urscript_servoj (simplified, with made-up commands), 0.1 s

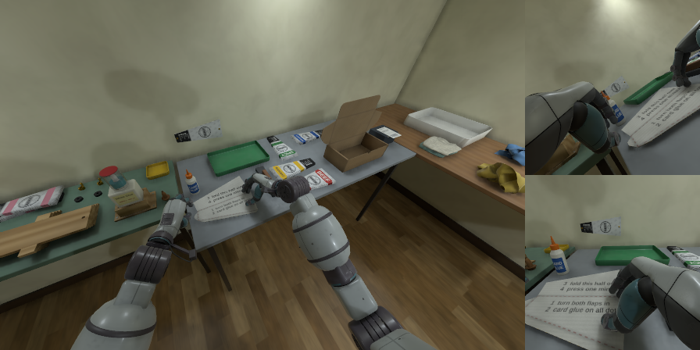R joints 42 13 -17 107 35 -64 25, 719 0 25, 3 58 -82, 99 12 12, 46, tips 23 25 154, 30 92 154, 6 92 154. L joints 16 22 -6 127 -9 -36 29, 653 236 50, 65 -2 -76, -76 2 -65, 18, tips 21 -39 153, 30 -78 155, 6 -78 154. Torso joints 426. Camera 219 -9 624, 72 -8 -69, -11 -99 0
right: servoj([0.7293, 0.2240, -0.3046, 1.8696, 0.6085, -1.1101, 0.4398])
right: rq_move(156)
right: set_thumb([0.023, 0.025, 0.154])
right: set_index([0.030, 0.092, 0.154])
right: set_middle([0.006, 0.092, 0.154])
left: servoj([0.2772, 0.3897, -0.1103, 2.2095, -0.1502, -0.6368, 0.5072])
left: rq_move(215)
left: set_thumb([0.021, -0.039, 0.153])
left: set_index([0.030, -0.078, 0.155])
left: set_middle([0.006, -0.078, 0.154])
set_torso([0.426])

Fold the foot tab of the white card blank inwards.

right: servoj([0.7250, 0.2206, -0.3070, 1.8557, 0.6011, -1.1059, 0.4400])
right: rq_move(152)
right: set_thumb([0.019, 0.024, 0.154])
right: set_middle([0.005, 0.092, 0.155])
left: servoj([0.2672, 0.3844, -0.1107, 2.1762, -0.1507, -0.5903, 0.5114])
left: set_middle([0.006, -0.078, 0.155])
